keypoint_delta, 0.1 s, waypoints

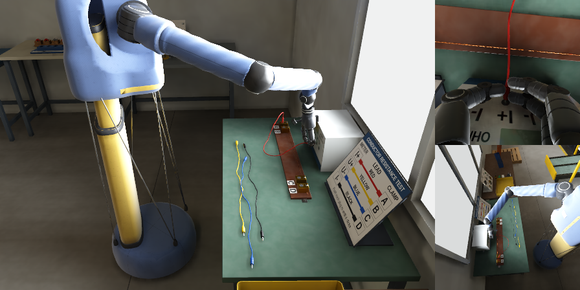R 449 970 1598, 14 99 0, -1 1 100, 3, tips 0 -15 159, 15 9 160, -15 12 161. Base. Camera 1066, -1 52 86, 100 3 0

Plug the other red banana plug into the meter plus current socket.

R512500500500500504500500496t500513492i500491495m500488493 B500500500
